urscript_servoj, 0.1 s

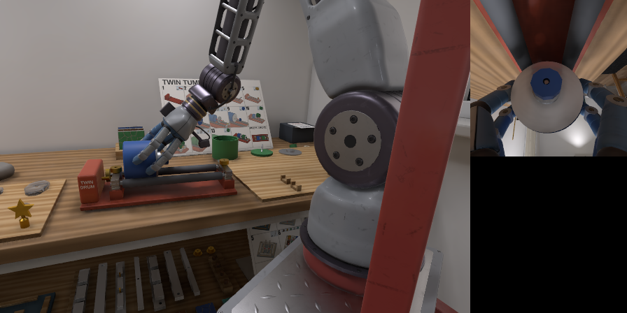R joints 14 22 133 83 44 126, 766 56 92, 39 61 -69, -84 55 1, 81, tips 18 -50 147, 18 47 147, -18 47 147, -18 -49 146. Torso joints 382. Base. Camera 205 420 290, 60 -75 -28, -78 -63 3
servoj([0.2494, 0.3792, 2.3296, 1.4499, 0.7593, 2.1936])
rq_move(91)
set_thumb([0.018, -0.050, 0.147])
set_index([0.018, 0.047, 0.147])
set_middle([-0.018, 0.047, 0.147])
set_ring([-0.018, -0.049, 0.146])
set_torso([0.382])
set_base([0.000, 0.000, 0.0000])

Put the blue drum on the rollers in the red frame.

servoj([0.2498, 0.3779, 2.3299, 1.4488, 0.7598, 2.1950])
rq_move(121)
set_thumb([0.018, -0.038, 0.147])
set_index([0.018, 0.023, 0.144])
set_middle([-0.018, 0.024, 0.145])
set_ring([-0.018, -0.023, 0.144])
